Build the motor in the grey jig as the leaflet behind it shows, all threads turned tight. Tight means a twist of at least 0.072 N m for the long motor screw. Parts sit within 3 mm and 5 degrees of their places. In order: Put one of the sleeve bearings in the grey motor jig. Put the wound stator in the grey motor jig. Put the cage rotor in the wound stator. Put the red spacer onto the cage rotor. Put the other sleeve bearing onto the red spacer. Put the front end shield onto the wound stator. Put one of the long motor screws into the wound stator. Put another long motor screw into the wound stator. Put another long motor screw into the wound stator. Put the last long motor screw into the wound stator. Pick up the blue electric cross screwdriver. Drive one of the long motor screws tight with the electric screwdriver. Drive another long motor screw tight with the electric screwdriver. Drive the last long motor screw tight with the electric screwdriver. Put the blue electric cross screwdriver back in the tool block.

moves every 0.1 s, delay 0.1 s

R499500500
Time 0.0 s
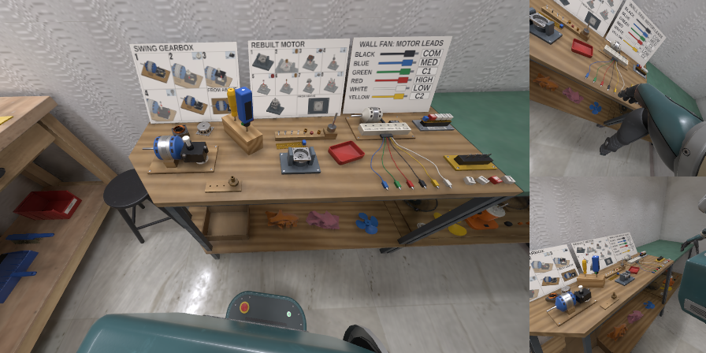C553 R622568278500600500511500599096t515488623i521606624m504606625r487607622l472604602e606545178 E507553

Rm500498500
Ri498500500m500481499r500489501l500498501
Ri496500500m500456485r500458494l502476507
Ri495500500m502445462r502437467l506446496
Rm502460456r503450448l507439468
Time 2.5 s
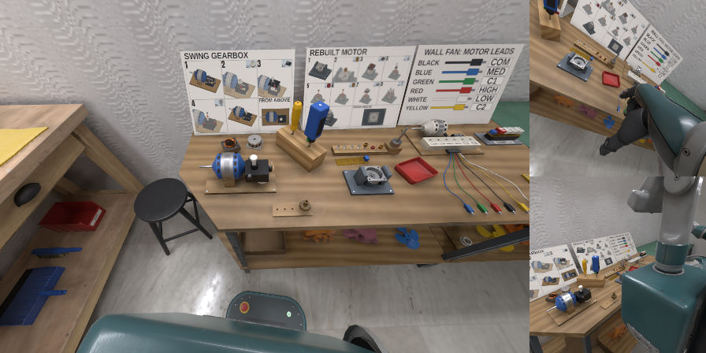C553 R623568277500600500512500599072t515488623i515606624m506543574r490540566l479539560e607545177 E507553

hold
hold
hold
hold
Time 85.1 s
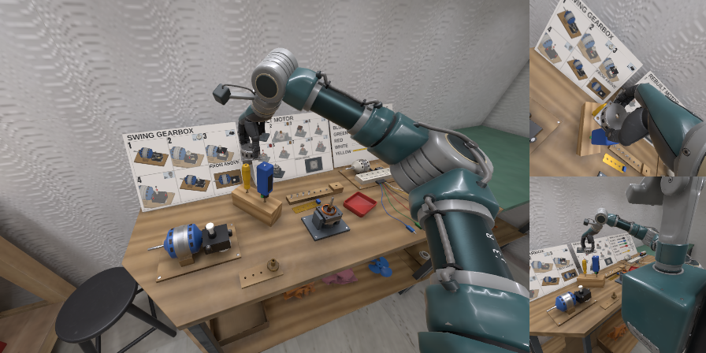C536 R497560363500600500453499588049t515515624i523579625m506579626r490542556l478542551e576541310 E491536

R551508489499497499500
R551510489499497499500
R550511489500497500500
R551512489500498500500
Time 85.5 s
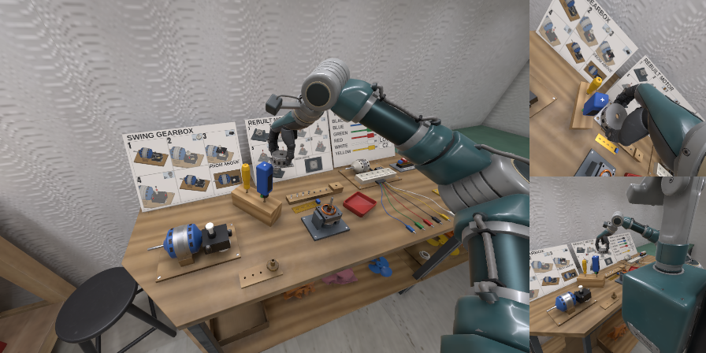C536 R516564359500600500450500586049t515515624i523579625m506579626r490542556l478542551e593548299 E491536

R550513489500498500500e536512466
R549516489499497500500e533510464
R548519489500497499500
R545525490500498499500
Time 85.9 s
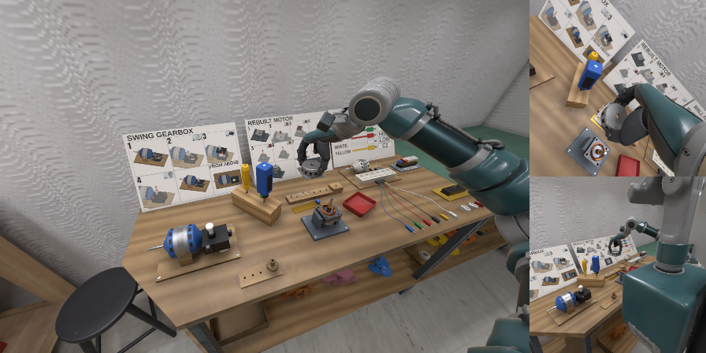C536 R538571355500600500446500584049t515515624i523579625m506579626r490542556l478542551e607553284 E491536

R540530491500498500500
R530533493500498500500
R517534496500498500500
R507531498
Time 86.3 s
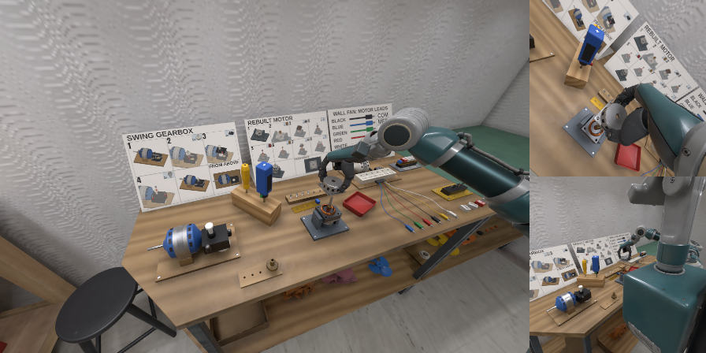C536 R551587353500600500443500582049t515515624i523579625m506579626r490542556l478542551e614557272 E491536

R502524499500499499500
R500515498
R499506498
hold
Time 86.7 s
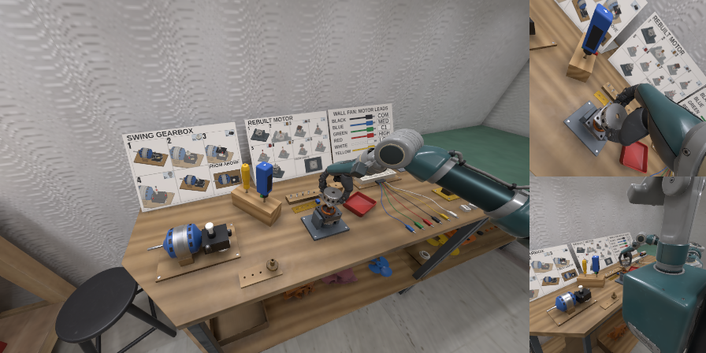C536 R552592352500600500443500582049t515515624i523579625m506579626r490542556l478542551e615559270 E491536

hold
R499499499
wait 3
R499500499
R500502499501500500500
R500504498
R500505498501500500500
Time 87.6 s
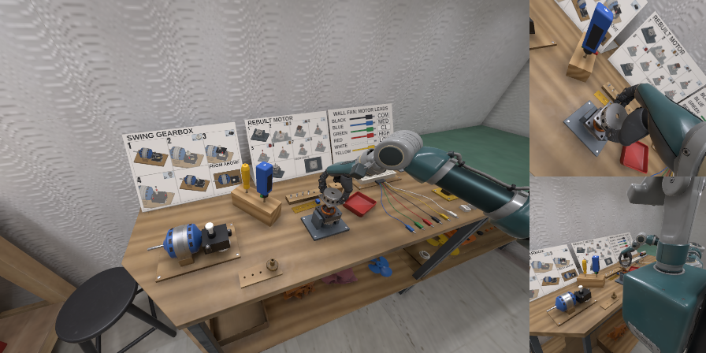C536 R552593352500600501443500582049t515515624i523579625m506579626r490542556l478542551e616559269 E491536

R499505498
R499505499
R499505499
R499504499
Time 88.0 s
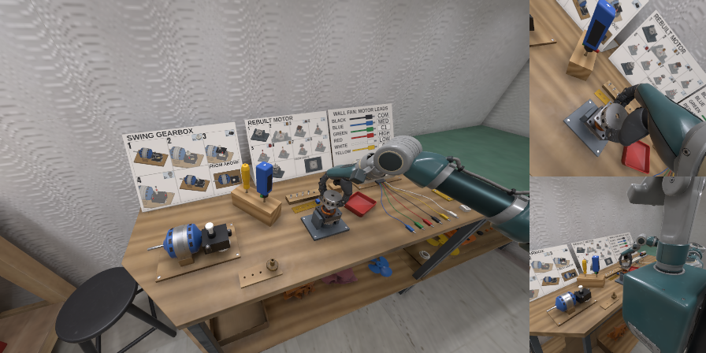C536 R552596352500600501443499582049t515515624i523579625m506579626r490542556l478542551e616559269 E491536

R499504498
R499504498
R499505499t502513498r500501500
R499505499
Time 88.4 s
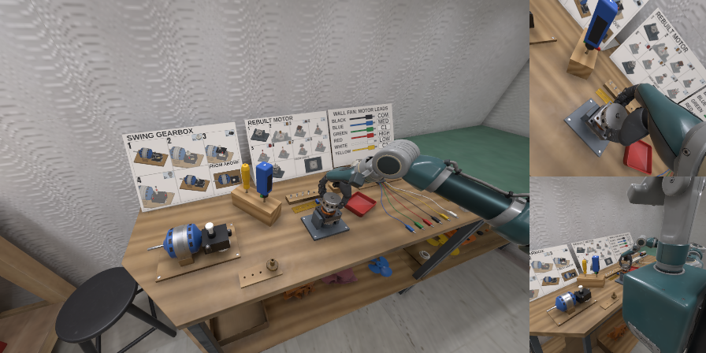C536 R552598352500600501443499582049t515515624i523579625m506579626r490542556l478542551e616560268 E491536

R499505499
R499505499
R499504499
R499504499t499513498i500494499
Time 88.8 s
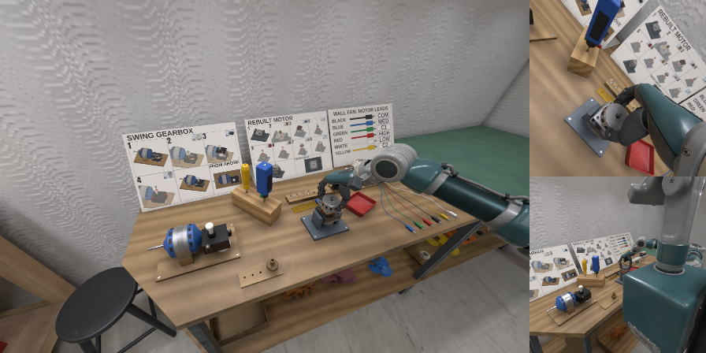C536 R552600352500600501443499582049t516515624i523579626m506579626r490543556l478542551e616560268 E491536

R499505498501500499500
R499505498
R499504499
R499504499
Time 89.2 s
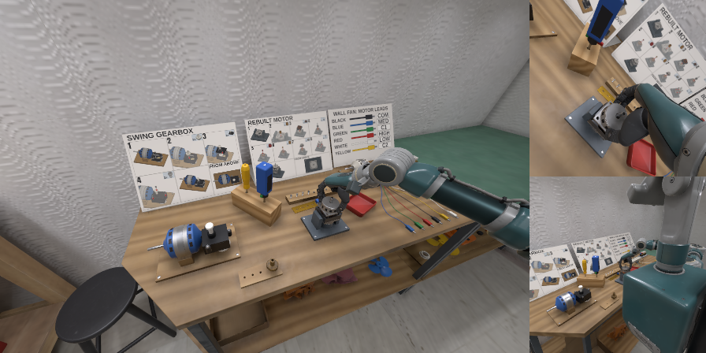C536 R552603352501600502443499582049t515515624i524578625m506579626r490543556l478542551e616561268 E491536

R499505499
R499504499
R499503499
R499502499
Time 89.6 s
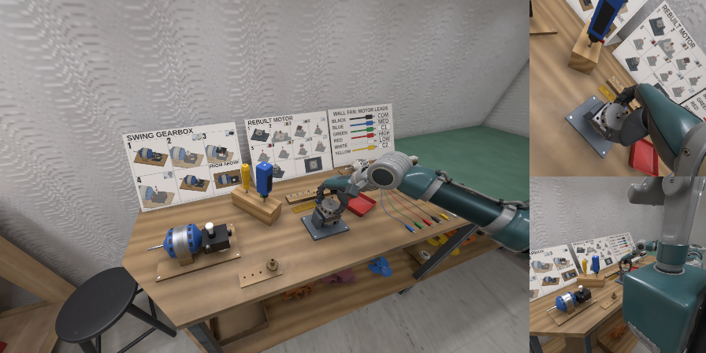C536 R552605352501600502443499582049t515515624i524578625m506579626r490543556l478542551e616561268 E491536

R499501499
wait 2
Rt500507500i500497500m500496499
Rt500501500i500500501m500499500
Rt500499500i500501500m500501500
Rt500499500i500502500m500502500
Rt500498500i500502499m500502500
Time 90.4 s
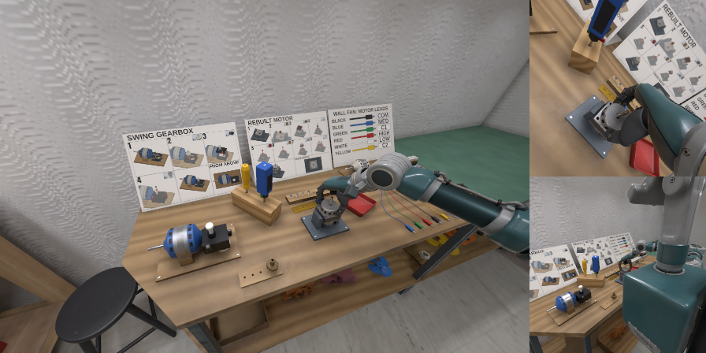C536 R552605352501600502443499582053t515513624i524580626m507581626r490543556l478542551e616561268 E491536

Rt500497500i500503500m500503500
Rt500492500i500508500m500508500r500498504l500498503
Ri500508500m500508500r500499503
Rr500498507l501498506
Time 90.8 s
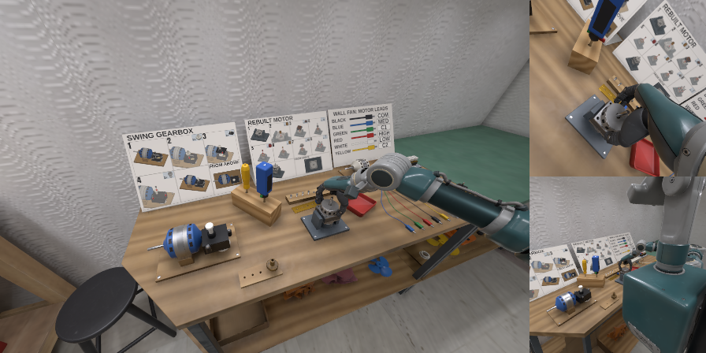C536 R552605352501600502443499582066t515506625i524587625m507588626r490542559l478540553e616561268 E491536

Rl501500504
Rr500500504l501500502
Rr500500502l500500502
R499494498r500500502
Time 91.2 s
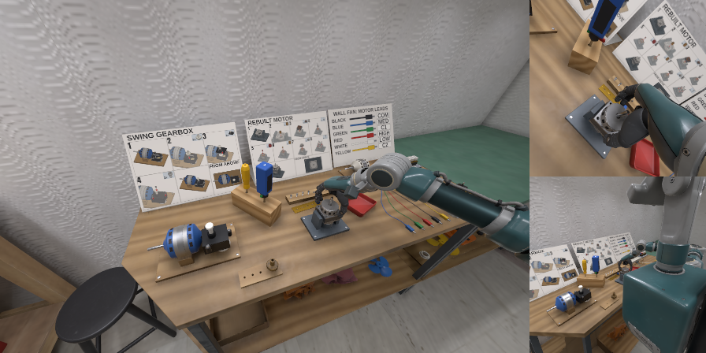C536 R552605352501600502443499582070t515504624i524589625m507590626r490541564l479540557e616561268 E491536

R499485498l500500502
R499483499r500500502
R499490499
Rl501499501
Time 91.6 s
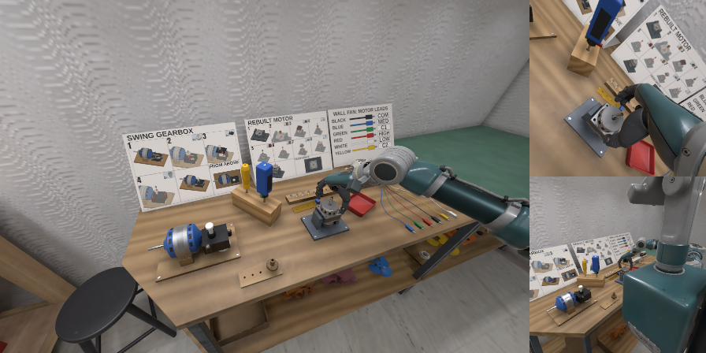C536 R552600352501600502443499582070t515504624i524589625m507590626r490541566l478540559e616560268 E491536

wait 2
Rt500499500i499501500m500499500
Rt500496501i497505501m499487497
Rt500490500i495511500m498466481
Rt500487499i494512499m499460463
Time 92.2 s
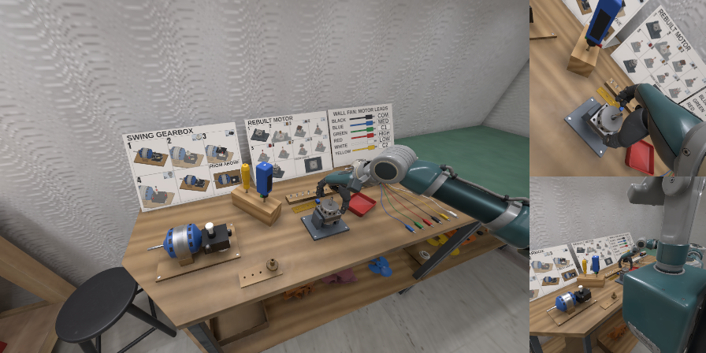C536 R552600352501600502443499582069t515497625i520598626m505564614r490541567l479539560e616560268 E491536

Rt500488498i494510498m501470459
Rm501488472
hold
Rm500499494
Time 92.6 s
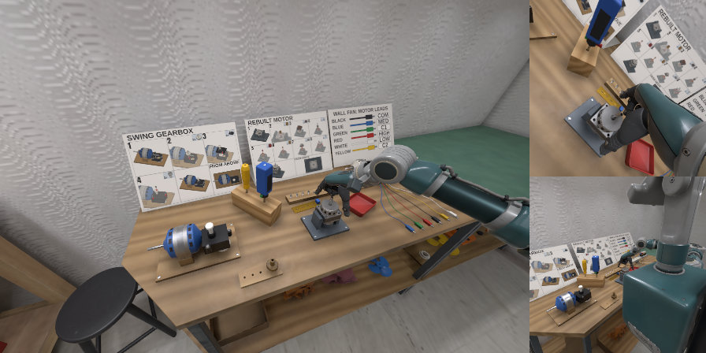C536 R552600352501600502443499582072t515488623i515606624m506544578r490541567l479539560e616560268 E491536

Rm500500496
R499494499500501500500t500505501i500495501
R499484500500503501500t500511502i500489502
R497475507500504501500t500512501i500489501
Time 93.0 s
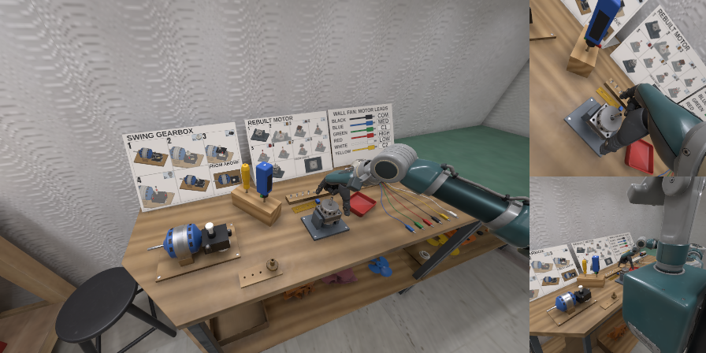C536 R552596353500600502445498584060t515495625i515597625m506544575r490541567l479539560e616560268 E491536

R495472518501505500500t500513500i500488500e493494518
R493483529501506500500t500510500i500489500e488496526
R492502537501507501500t500511500i500488500e485500528
R491519539501507501500t500513500i500488500
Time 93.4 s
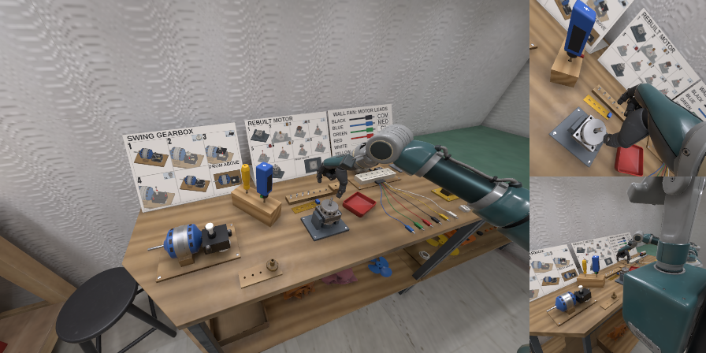C536 R549593366499600503453497588039t515509625i515582625m506544575r490541567l479539560e611559278 E491536

R492527538501507501500t500511500i500488500
R492530535501507500500t500510500i500488500
R492530533502507500500t500509500i500488500
R493528529502506501500t500509500i500495500
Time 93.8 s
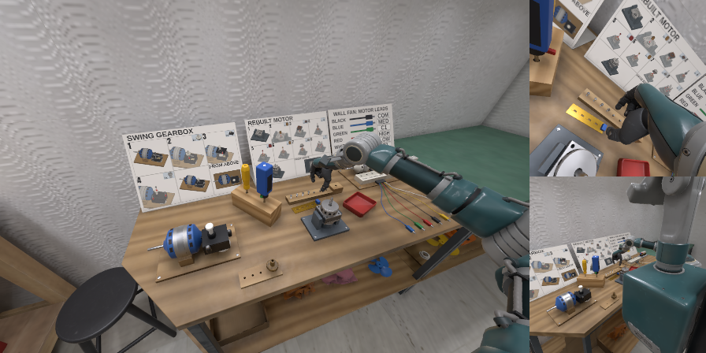C536 R547603380499600503461496592021t515521625i516569626m506544574r490541567l479539560e604563289 E491536

R495526523501506501500t500509500i500495500
R496522517501505500500t500502499i500495499m500500499r500500499
R497518510502503500500t500501500i499498500m501500500
R498511505502502500500t500501500i500498500
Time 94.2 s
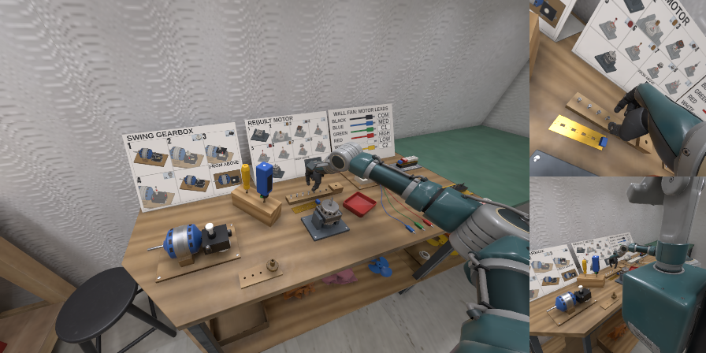C536 R545613389498600505467495594012t515527624i516564625m506544574r490540566l479539560e599567294 E491536

Rt500507499i500495499m500500499r500500499l500500499e498498503
Rt500501500i500499500m499500500r500499500l500501500
R500499499500500500500t500501500i500501500
Rm500500501r500500501l500500501
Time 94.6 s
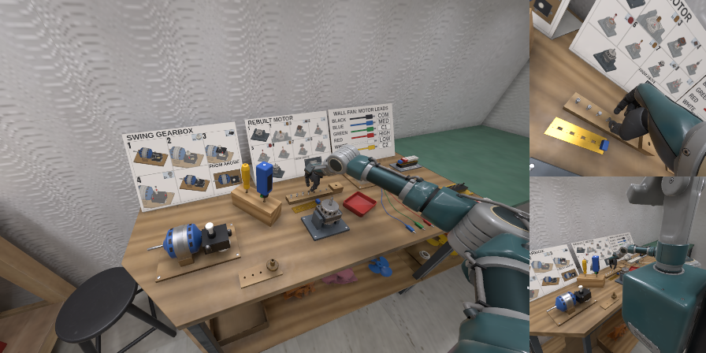C536 R545614389498600505468494595008t515530624i516562625m506544574r490540566l479539559e599566294 E491536

hold
hold
hold
R498505499
R498511499
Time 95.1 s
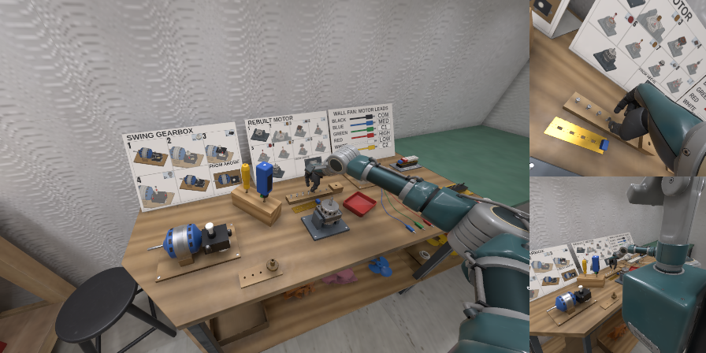C536 R545614389498600505468495595008t515530624i516563625m506544574r490540566l479539560e598566294 E491536

R499513499
R499510498
R499506498
hold
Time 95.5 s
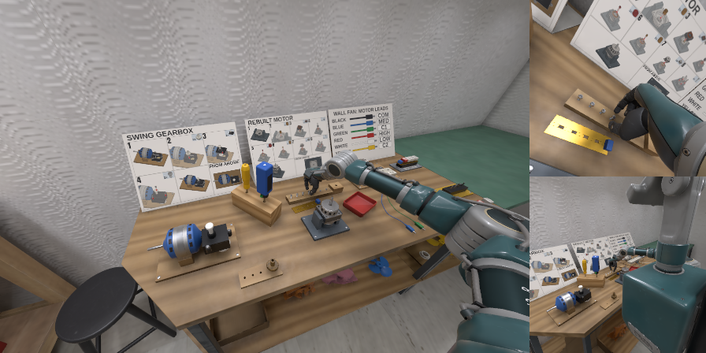C536 R545620389498600505468495595008t515530624i516563625m506544574r490540566l479539560e598568294 E491536

hold
hold
Rt500505500i500496500
hold
Rt500505500i500496500
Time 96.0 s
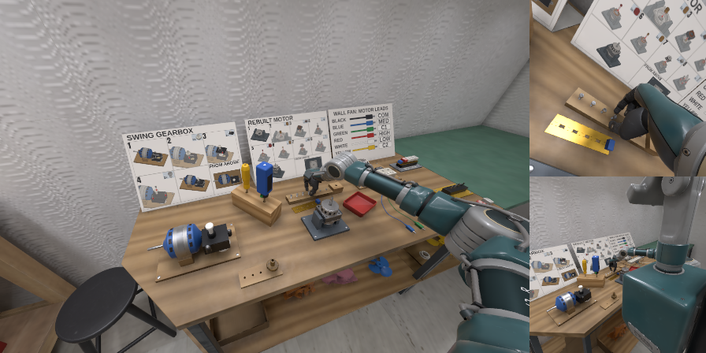C536 R545620389498600505468495595004t515533624i516560625m506544574r490540566l479539560e598568294 E491536

Rt500501500i500499500
Rt500501500i500499500m500500499r500500499l500500499
Rt500501500i500498500
Ri500499500
Rt500502500i500498500m500500499r500500499
Rl501500499
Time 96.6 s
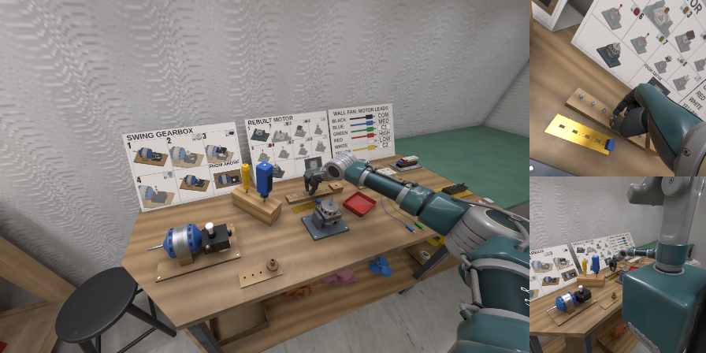C536 R545620389498600505468495595000t515536625i516558626m506544573r490540565l479539559e598568294 E491536

Rm500500499
Rt500503499i500497499r500501499
Rm500500499
hold
R499495499
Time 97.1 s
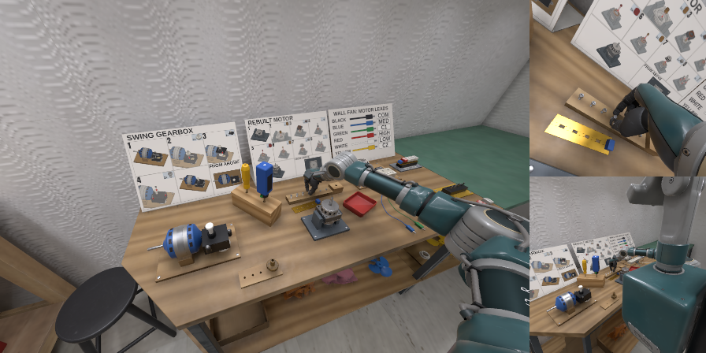C536 R545620389498600505468495595000t515536624i516557625m506544572r490541564l479539558e598568294 E491536

R499489499
R499480499500499500500
R499473498500496500500
R500467494500492499500
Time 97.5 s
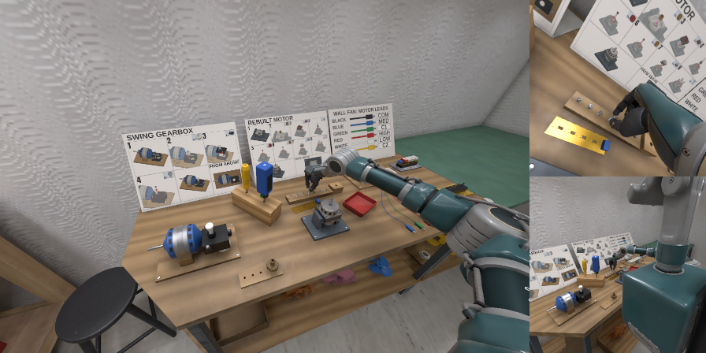C536 R545613389498600505466495594000t515536624i516557625m506544572r490541564l479539558e598566294 E491536

R500461488501489499500
R500458479501486500500
R501459469500483500500
R502464461500482500500
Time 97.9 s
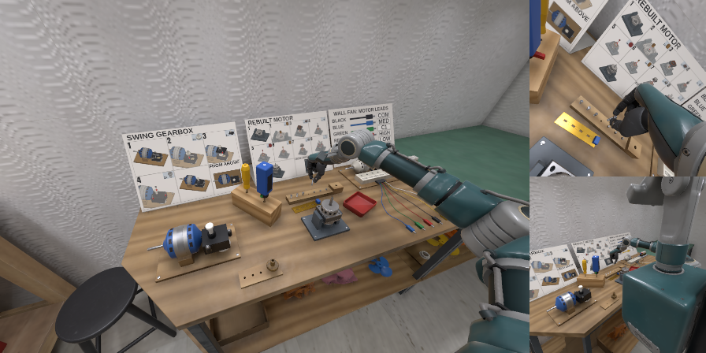C536 R545596381498600506448494585000t515536624i516557625m506544572r490541564l479539558e603561290 E491536

R502469455500482500500e519491476
R502475451500482499500e520491474
R502480449500482499500
R502490449499482500500
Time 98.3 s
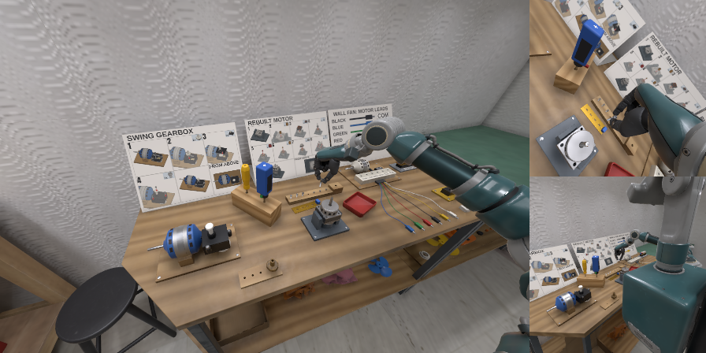C536 R546585361498600506427494568000t515536624i516557625m506544572r490541564l479539558e611558278 E491536

R503501450499482500500
R502514459499484500500
R501525474499486500500
R500529487499490500500
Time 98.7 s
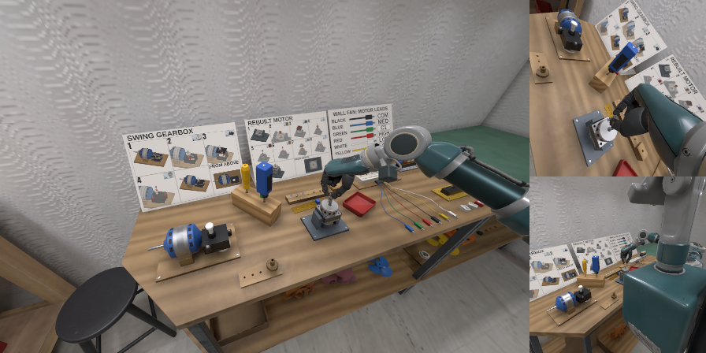C536 R547590345497600505413494549000t515536624i516557625m506544572r490541564l479539558e616559268 E491536

R499525495500494500500
R499516497500497500500
R499507498
hold
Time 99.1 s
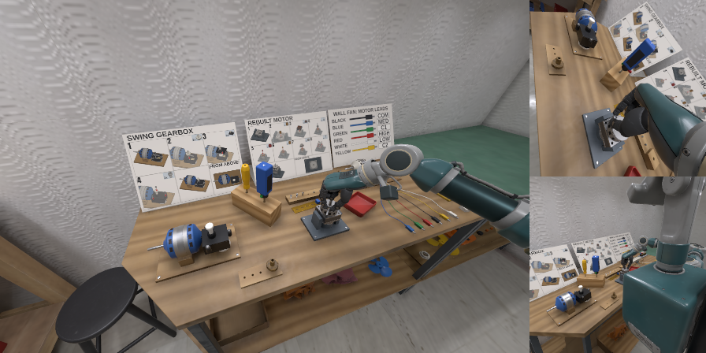C536 R547597343496600505410494544000t515536624i516557625m506544572r490541564l479539558e617561266 E491536

hold
hold
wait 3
R499500499500501499500
R500501500
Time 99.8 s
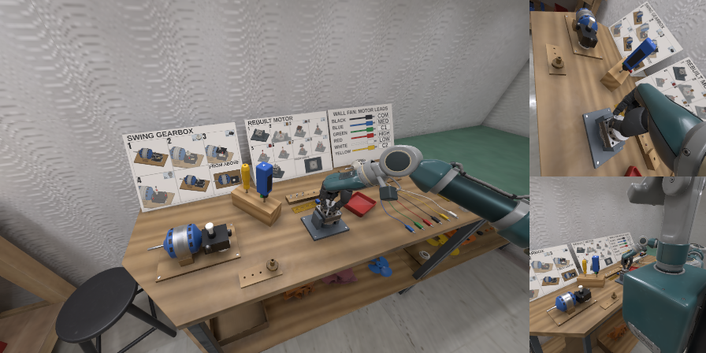C536 R547598344497600505411495545000t515536624i516557625m506544572r490541564l479539558e617561267 E491536

R500503501500502499500
R500503501
R500503500501502499500
R500503500501503499500
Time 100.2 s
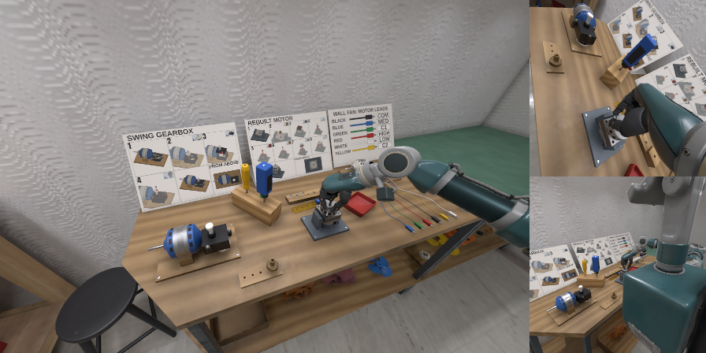C536 R548599344498600505412496547000t515536624i516557625m506544572r490541564l479539558e617561267 E491536

R500503500
R499503500
R499503499
R499502499
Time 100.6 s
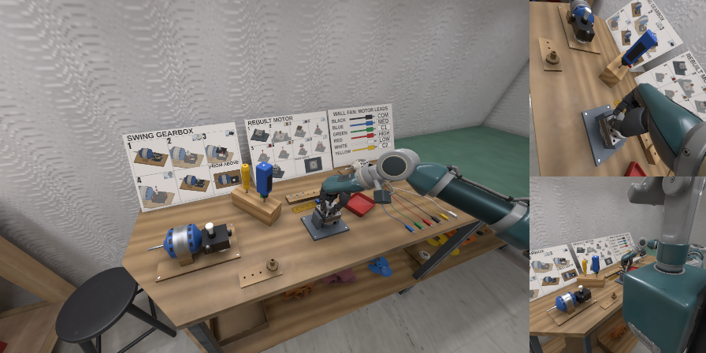C536 R548601345498600505413496548000t515536624i516557625m506544572r490541564l479539558e617561266 E491536

R499502499
R499502499
R499502499
R499502499
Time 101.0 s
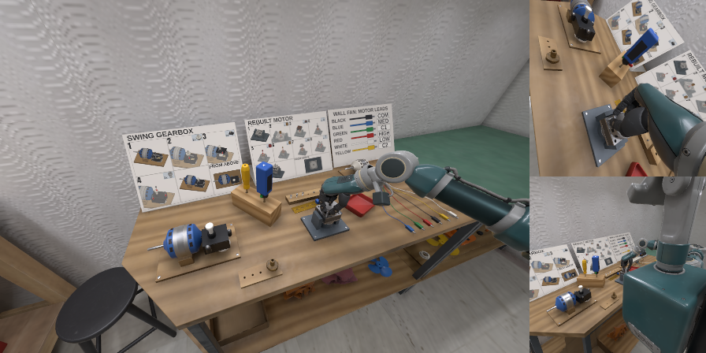C536 R548602345498600505413496548000t515536624i516557625m506544572r490541564l479539558e617561266 E491536

hold
hold
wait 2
Rt500501500i500499500
Rt499500500i500499500
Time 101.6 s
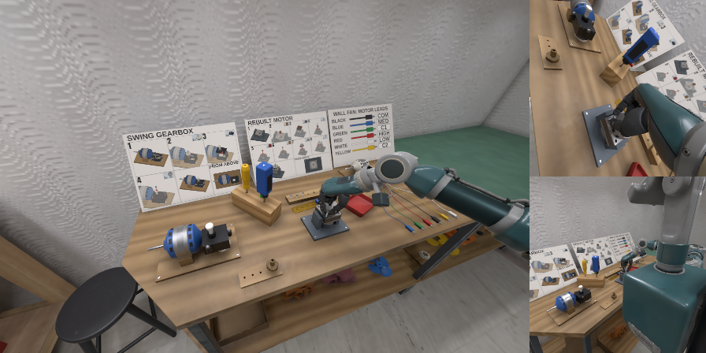C536 R548602345498600505413496548000t515536624i516558626m506544572r490541564l479539558e617561266 E491536

Rt500499500i500501500
Rt500498500i500502500
Rt501498500i500503500
Rt500497500i499503500
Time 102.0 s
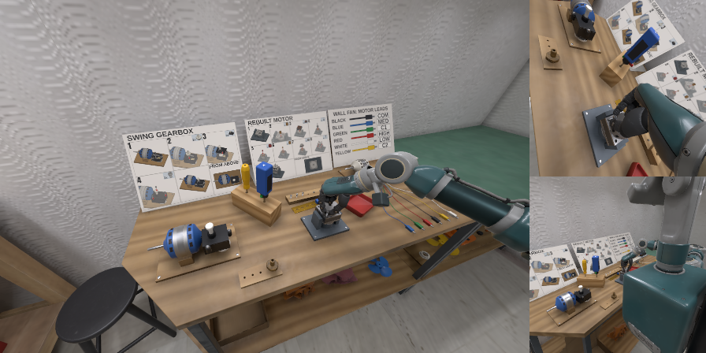C536 R548602345498600505413496548002t515534625i516559626m506544572r490541564l479539558e617561266 E491536

Rt500496500i499505500m500500501r500500501l500500501
Rm500500502
Rr500500501
Rt500499500i500501500
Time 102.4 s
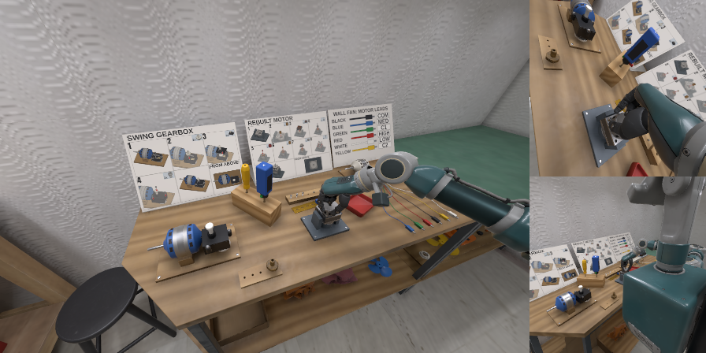C536 R548602345498600505413496548008t515530625i515563626m506544574r490541565l479539559e617561266 E491536

Rr500500501
hold
R499496499
R499489499500501499500
R499481500500503500500
R498474502500507500500
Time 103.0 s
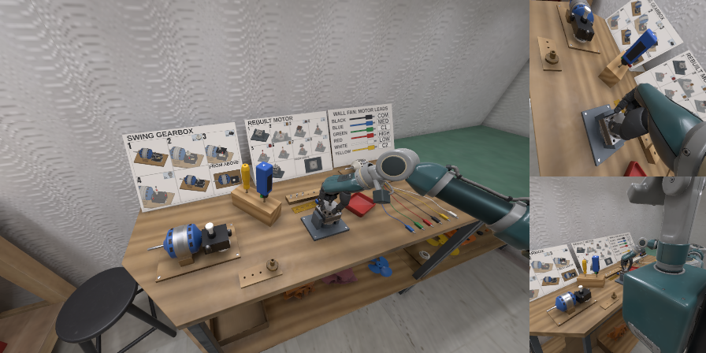C536 R548598345499600505413496550009t515530625i515563626m506544574r490541566l479539559e617561267 E491536

R496472510500511501500
R493475523500513501500
R491488535500515501500e488496528
R489504543500517500500
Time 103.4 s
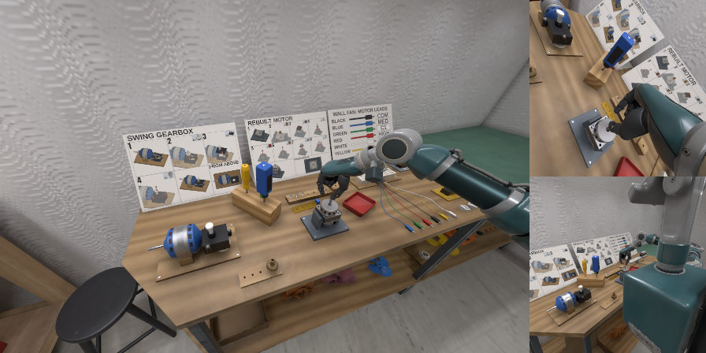C536 R545589357498600505427495568009t515530625i515563626m506544574r490541566l479539559e613559274 E491536

R488517546500519500500
R488524545500519501500
R489527543500518501500
R490529540501518500500
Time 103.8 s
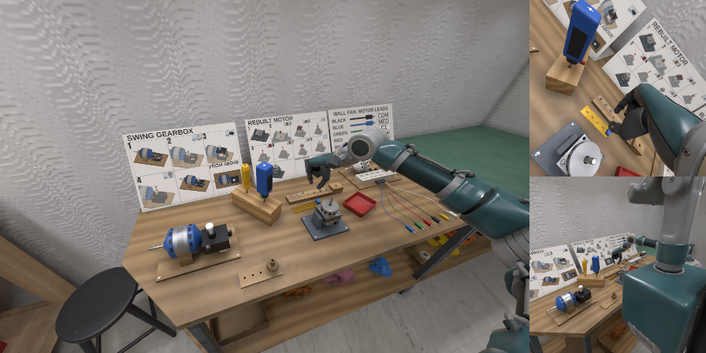C536 R541599377498600504448495585009t515530625i515563626m506544574r490541566l479539559e605562288 E491536

R491530534501516500500
R493531525501514500500
R496528515501511500500
R498523507501509500500e495506504
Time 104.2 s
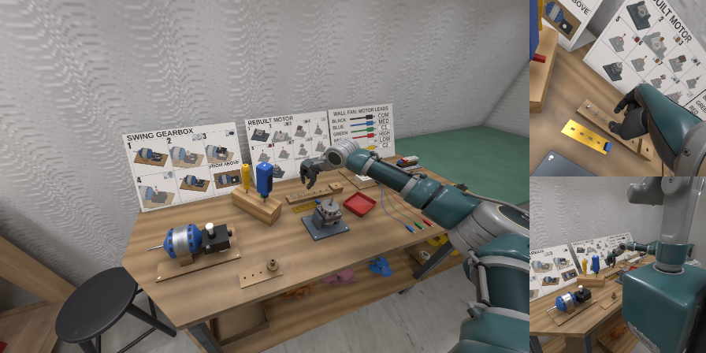C536 R539610386498600505463495593009t515530625i515563626m506544574r490541566l479539559e598566295 E491536

R499515502501506500500
hold
hold
R499500499
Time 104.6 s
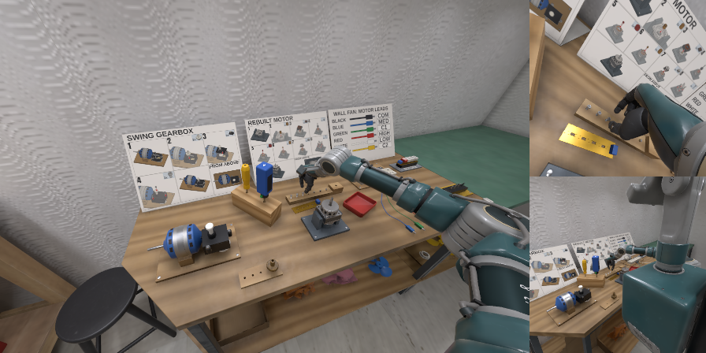C536 R539614387498600505468494595009t515530625i515563626m506544574r490541566l479539559e597567296 E491536

hold
hold
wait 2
R499506499
R499512499
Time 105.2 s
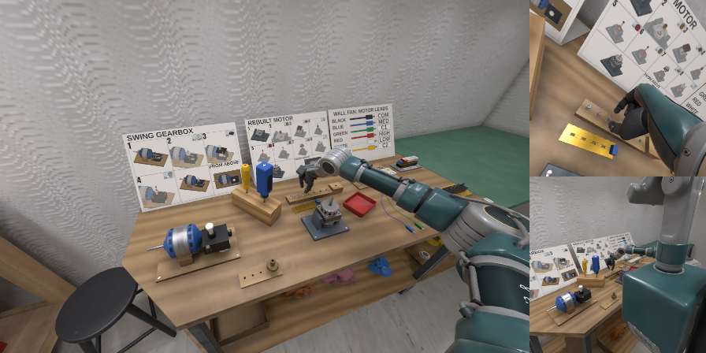C536 R539614387498600505468494595009t515530625i515563626m506544574r490541566l479539559e597567296 E491536

R499514499
R498510499
R499506498
hold
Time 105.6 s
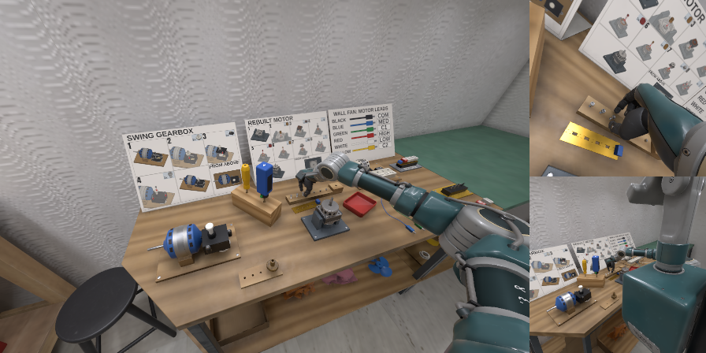C536 R538620387498600505468494595009t515530625i515563626m506544574r490541566l479539559e597569296 E491536

R499499499
hold
hold
hold
Rt500506500i500495500
